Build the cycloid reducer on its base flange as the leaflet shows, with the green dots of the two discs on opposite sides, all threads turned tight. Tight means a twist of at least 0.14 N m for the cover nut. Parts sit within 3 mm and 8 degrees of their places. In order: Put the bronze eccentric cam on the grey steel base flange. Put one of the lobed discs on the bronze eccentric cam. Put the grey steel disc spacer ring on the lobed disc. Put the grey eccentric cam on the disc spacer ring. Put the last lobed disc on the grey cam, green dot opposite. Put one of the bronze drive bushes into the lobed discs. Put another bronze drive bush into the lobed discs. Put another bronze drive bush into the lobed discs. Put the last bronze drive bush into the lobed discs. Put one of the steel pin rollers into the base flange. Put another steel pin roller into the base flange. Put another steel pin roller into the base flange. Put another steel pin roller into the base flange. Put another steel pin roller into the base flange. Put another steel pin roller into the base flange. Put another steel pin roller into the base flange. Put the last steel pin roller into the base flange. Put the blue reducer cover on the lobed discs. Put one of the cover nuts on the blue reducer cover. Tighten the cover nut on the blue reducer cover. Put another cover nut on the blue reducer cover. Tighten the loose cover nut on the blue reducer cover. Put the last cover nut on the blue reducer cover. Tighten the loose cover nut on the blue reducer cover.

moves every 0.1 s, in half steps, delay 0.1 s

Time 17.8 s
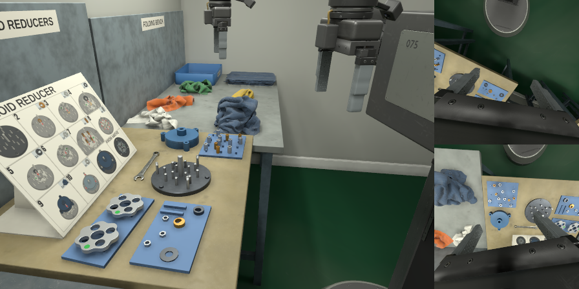C525 R503535478500600500512500401110e558462508 L553538375500600500512500401110e593441328

hold
B504500495
B514500481
B528499464
R493506506 B540498449
L487504507 B547498441
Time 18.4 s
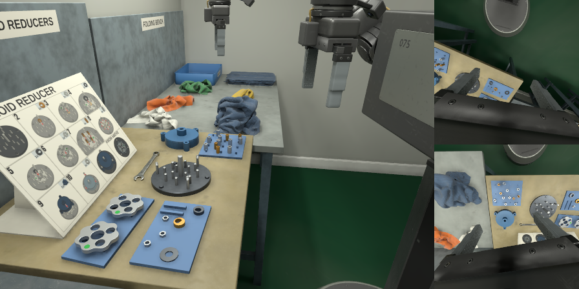C525 R502534488500600500504500400110e558462512 L543538381499600500504500400110e582441330

B550497437
B547497440
R506496501 B539498449
B530499462
B516499479
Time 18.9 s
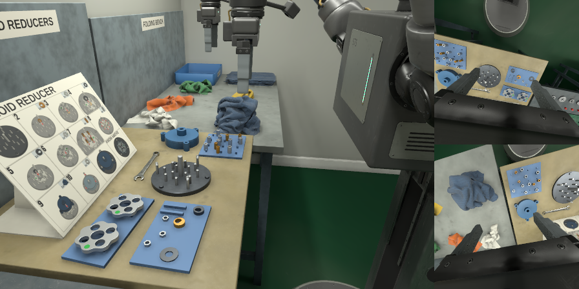C525 R496536518500600500483500402110e558462529 L514538404500600500483500402110e542441346

R503496493
L507498493
R505494493
hold
hold
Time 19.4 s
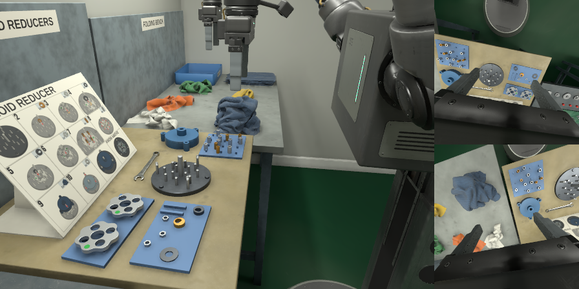C525 R497535519500600500481500402110e558462531 L513538406500600500481500402110e535441349

hold
hold
hold
hold
hold
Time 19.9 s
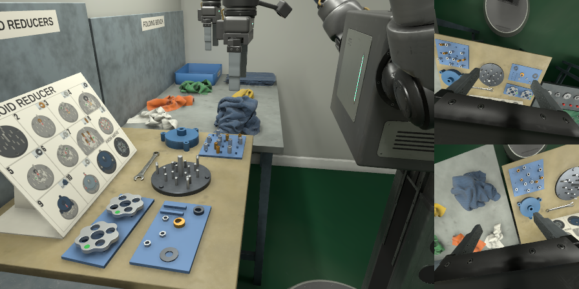C525 R497535520500600500480500402110e558462531 L512538406500600500481500402110e535441349

hold
R507510476500488500460 L479506486500494500460e474514485
R520522449500474500460 L459516470500486500460e446530468
R526550429500456500460 L441542453500476500460e427546462
R525578423500442500460 L434566448500468500460
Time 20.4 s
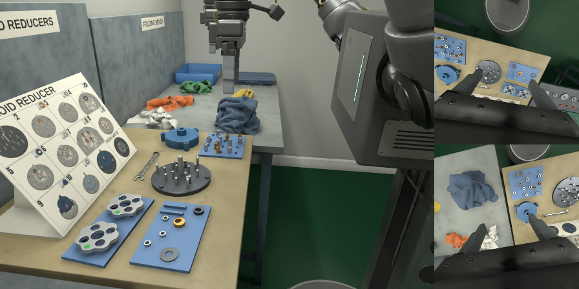C525 R499538514500600500492500400083e559462531 L507540403500600500487500401092e530443346

R524598428500430500460 L435584450500462500460e425560473
R524606436498424500460e460546512 L438590456500458500461e423570473
R522612447498420500472e450560514 L444596458500454500500e419582472
R519616453500422500500 L449600459498452500500e423588473
R514618460500426500500 L454604463498452502500e425596475
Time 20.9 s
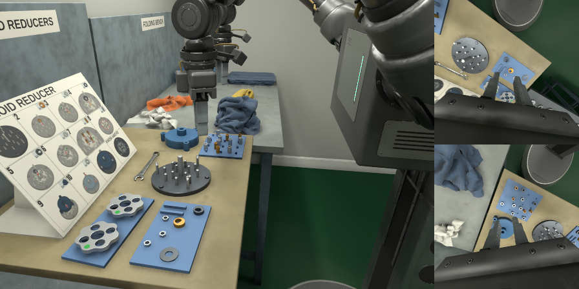C525 R505564497500600500554500416025e551472535 L491562391501600500523500403031e511460338

R512616467500434500500e443574500 L457606468500454502500e434598477
R508600478498450500500e453578508 L464606473500456502500e440602478
R506578489498466500500e467566507 L468610476500456500500e447608480
R503542495500484500500 L474610481500460500500
L480608484500466502500
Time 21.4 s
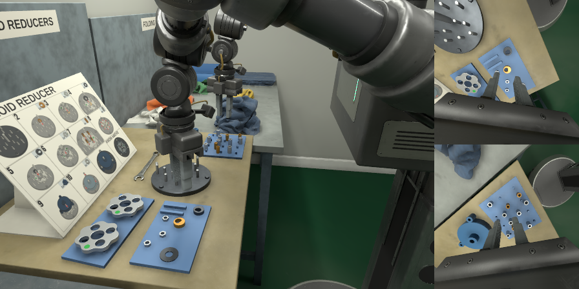C525 R507589491500600500586500448025e538489535 L481590383501600500559499419031e494486332

R502500500500500500500 L487592488500474502500e473586497
L493572493500480502500e480576492
L496540499
hold
hold
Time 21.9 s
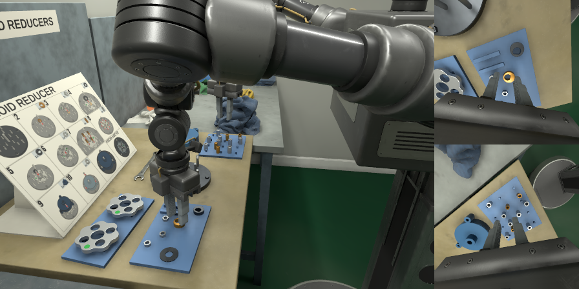C525 R507590491500600500586500449025e537490535 L478609381500600500573500431031e488505331

L502498500500500500500
hold
L500500498500500500505
L501504496500498500500
L503506493500496500500
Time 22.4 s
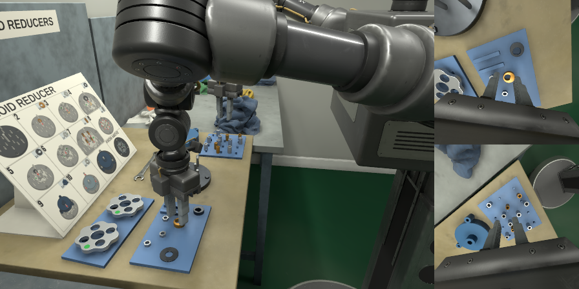C525 R507590491500600500586500449025e538490535 L478609381500600500573500431032e488505331

L502508491500494500500
L500508492
L501510494
L500512498
L500500500
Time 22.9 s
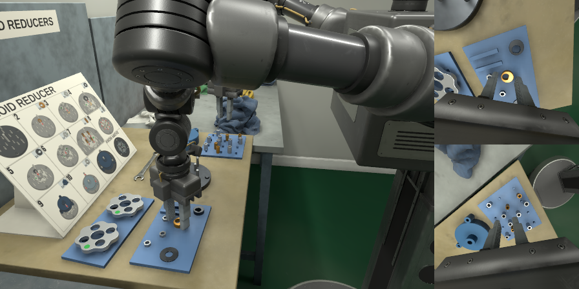C525 R507590491500600500586500449025e537490535 L479610379500600500575500434036e488506329

hold
hold
hold
hold
hold
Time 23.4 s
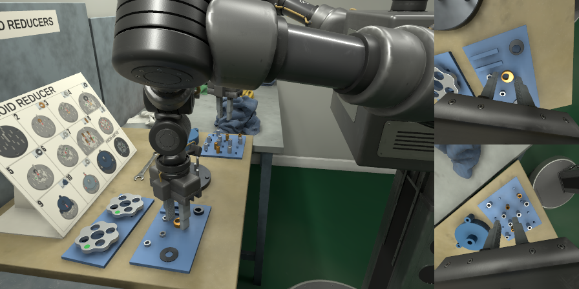C525 R507590491500600500586500449025e537490535 L479610379500600500575500434036e488506329

hold
hold
hold
L504498501500498500495
L507496503
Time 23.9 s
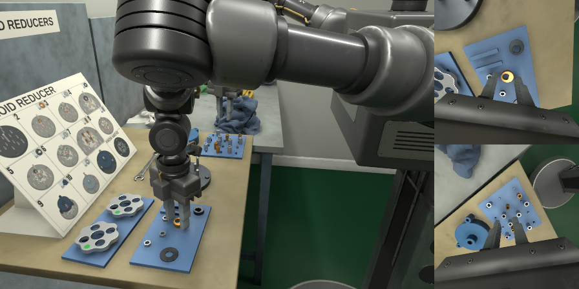C525 R507590491500600500586500449025e537490535 L479610379500600500575500434036e488506329

L505496503500498500500
hold
L500500500
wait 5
L500504500500502500500
L500506500500504500500
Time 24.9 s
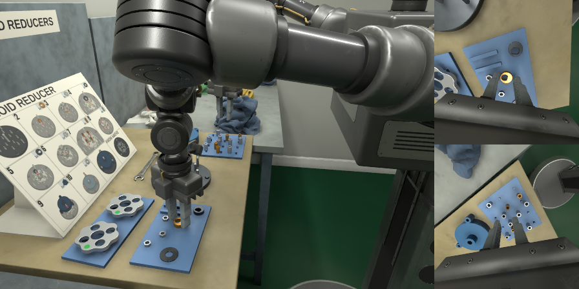C525 R507590491500600500586500449025e537490535 L479610380500600500576500435031e488506330

L500508500
L500508500
L500510500
L500508500
L500508500
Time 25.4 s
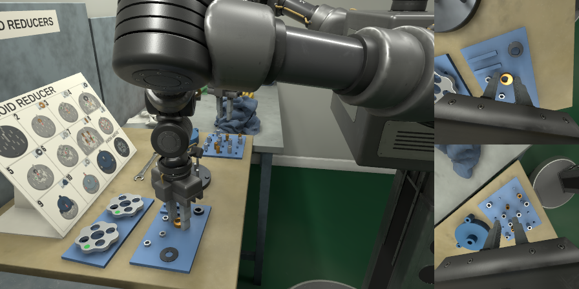C525 R507590491500600500586500449025e537490535 L479612380500600500574500433031e487507330

L500500500
hold
hold
hold
hold
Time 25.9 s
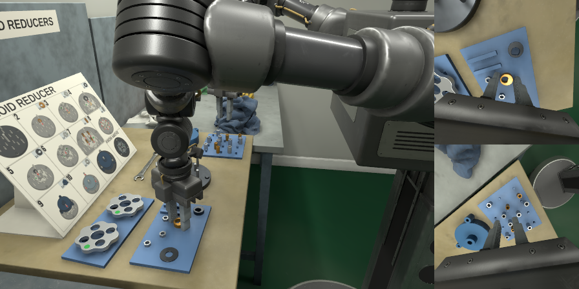C525 R507590491500600500586500449025e537490535 L479612380500600500574500433031e487507330

hold
L500498500
L500496500500500500482
hold
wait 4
L502490500
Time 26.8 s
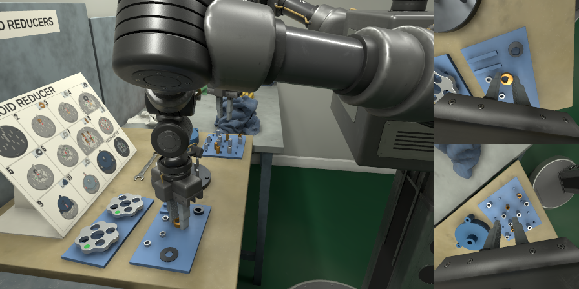C525 R507590491500600500586500449025e537490535 L479611380500600500575500433025e487507330

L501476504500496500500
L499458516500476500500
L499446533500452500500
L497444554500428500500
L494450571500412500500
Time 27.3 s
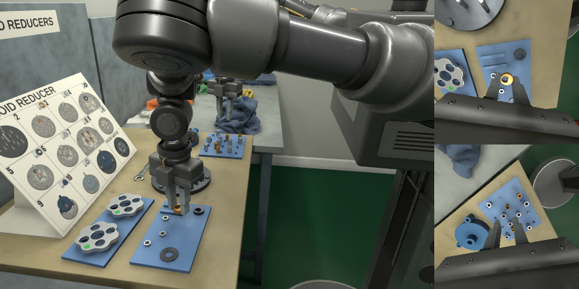C525 R507590491500600500586500449025e537490535 L479603384500600500588500452025e488503331

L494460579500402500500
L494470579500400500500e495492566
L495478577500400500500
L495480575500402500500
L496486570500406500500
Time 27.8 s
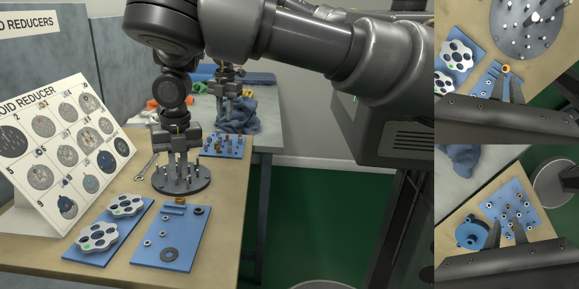C525 R507590491500600500586500449025e537490535 L478594404500600500594500534013e487500346

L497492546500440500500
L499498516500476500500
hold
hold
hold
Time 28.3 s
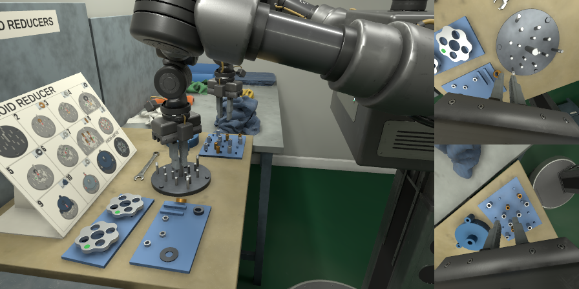C525 R507590491500600500586500449025e537490535 L477592411500600500576500565013e487502355

hold
L502504489500518500529
L505510474500540500500
L505520466500562500500
L506530468500574500500
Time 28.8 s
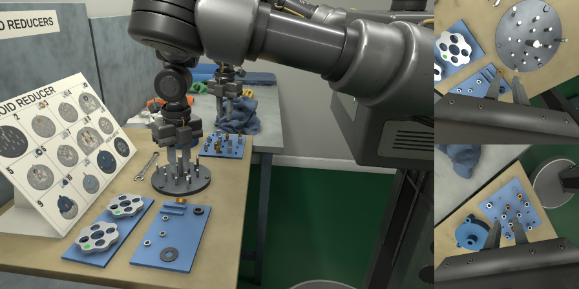C525 R507590491500600500586500449025e537490535 L478594408500600500587500550032e487502353

L505538474500580500500
L504540481500578500500
L503538485500566500500
L502534489500548500500
L503520495500528500500
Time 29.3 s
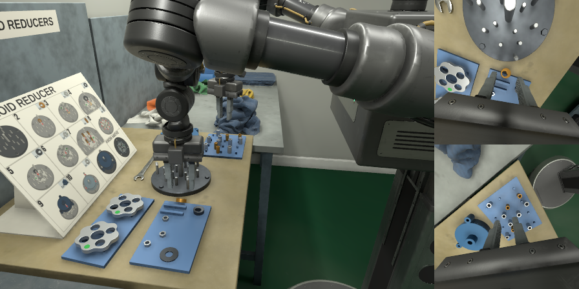C525 R507590491500600500586500449025e537490535 L479603403500600500599500489042e486505349

hold
hold
hold
hold
L498510498500500500494
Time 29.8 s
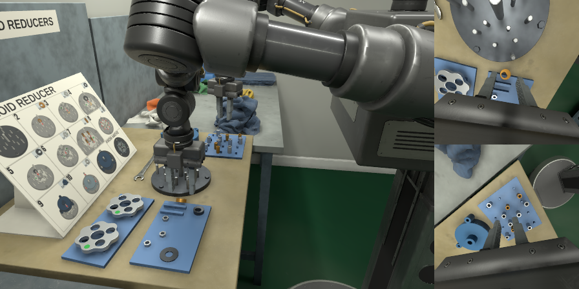C525 R507590491500600500586500449025e537490535 L479605402500600500598500481042e486506349

L497520496
L497528496
L498526498
L498522498
L500514498
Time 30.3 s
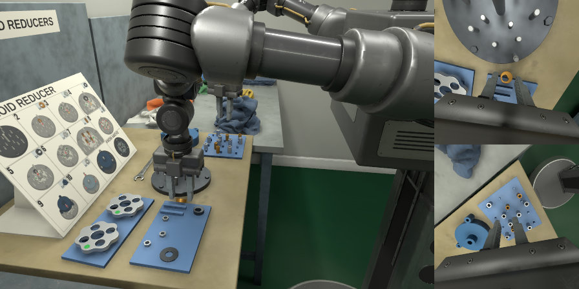C525 R507590491500600500586500449025e537490535 L478610402500600500598500481036e485510349

L500508498
hold
L500500500
L500500500502500500487
hold
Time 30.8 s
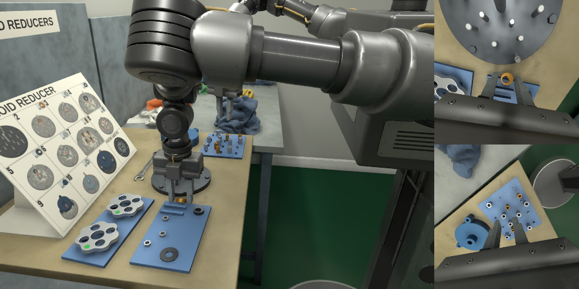C525 R507590491500600500586500449025e537490535 L478612402500600500598500481036e485511349

L502500500
Le501492506
hold
hold
hold
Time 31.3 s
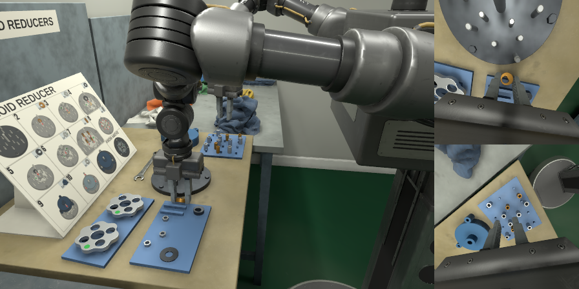C525 R507590491500600500586500449025e537490535 L478612402500600500598500481025e485510349

hold
L500490500
L500478500
L501470496
L503468487
L506470470
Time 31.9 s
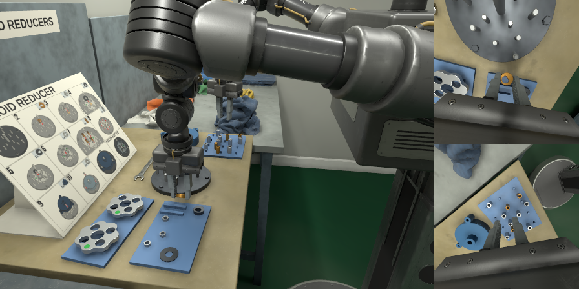C525 R507590491500600500586500449025e537490535 L478607401500600500598500480025e485508349

L511478453
L514488440
L516496431
L515504434
L514512438
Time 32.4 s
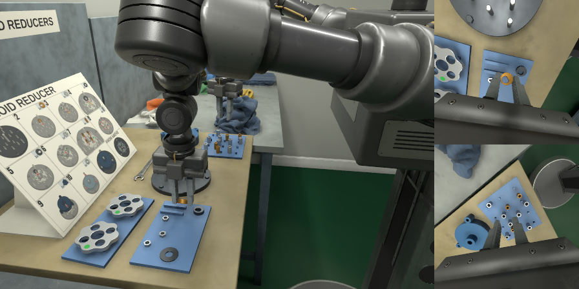C525 R507590491500600500586500449025e537490535 L481604388500600501598500481025e487504336

L511518455
L508522470
L503520485498500500500
L501514496
hold
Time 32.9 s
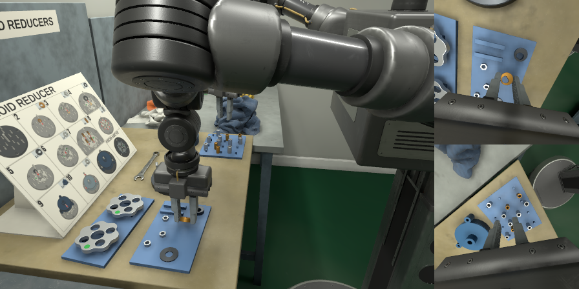C525 R507590491500600500586500449025e537490535 L483608379500600500598500481025e488507327

L500502500
hold
hold
hold
L500502500
L500506502
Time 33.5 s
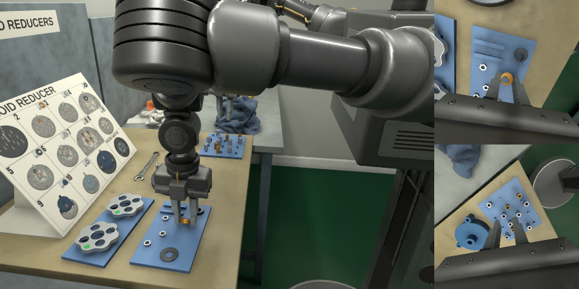C525 R507590491500600500586500449025e537490535 L483609379500600500598500480025e488508327

L500510500
L500512500
L502510500
hold
hold
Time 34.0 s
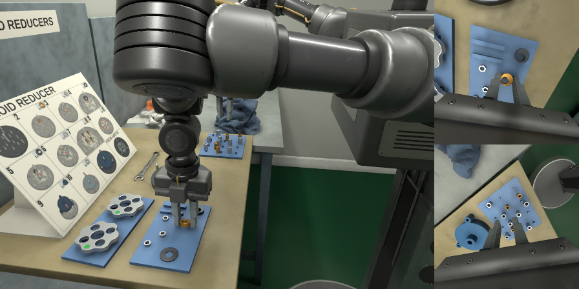C525 R507590491500600500586500449025e537490535 L483611379500600500598500481026e488509327

L500500500
hold
hold
hold
L500500500500500500513
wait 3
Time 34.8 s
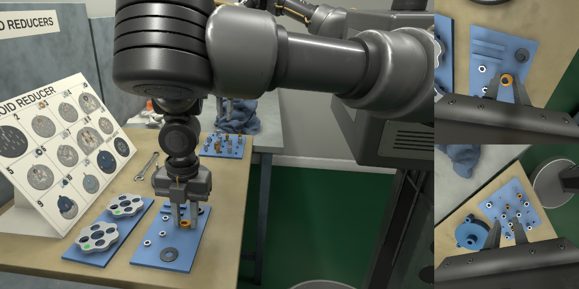C525 R507590491500600500586500449025e537490535 L483611379500600500598500480035e488509327

hold
hold
L502502500500468500500
L502502498500436500500
L499502496500420500500
L499500496500424500500
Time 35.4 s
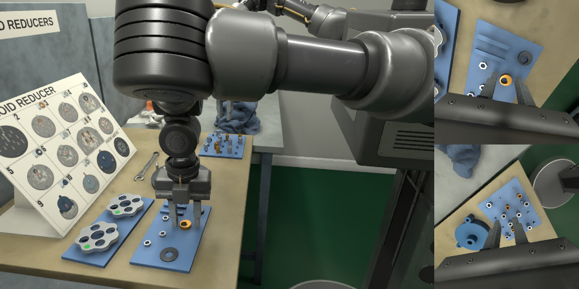C525 R507590491500600500586500449025e537490535 L483611379500600500600500501038e488510327

L500500498500452500500
L500500500500482500500
L500502500500496500500
L500502500500500500475
hold
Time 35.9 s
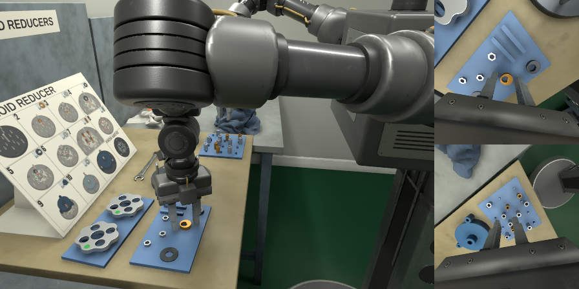C525 R507590491500600500586500449025e537490535 L483611378500600500593500537038e488512326

hold
hold
hold
hold
L502490500
L500478502500498500500
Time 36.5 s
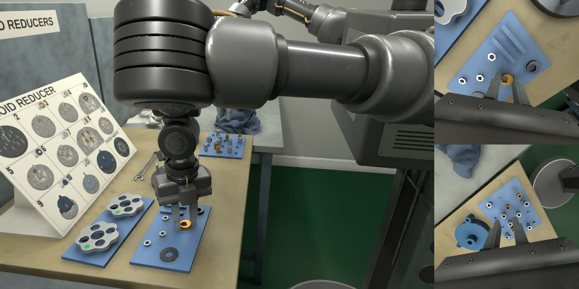C525 R507590491500600500586500449025e537490535 L483611378500600500593500537025e488512326

L499462515500490500500e502468510
L496450531500478500500
L492442561500464500500
L487444586500450500500
L484452601500440500500
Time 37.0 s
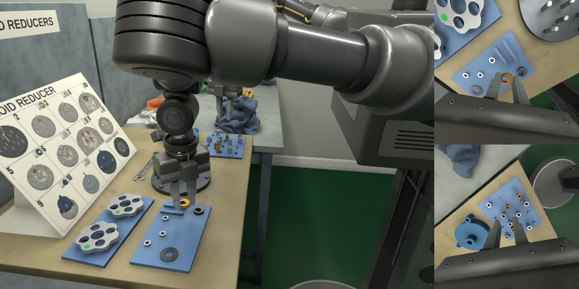C525 R507590491500600500586500449025e537490535 L482600387500600500585500553025e488505330

L484462610500434500500
L484472610500434500500e499488606
L486480611500434500500e507482615
L484486611500438502500e513486612
L486492609500444502500
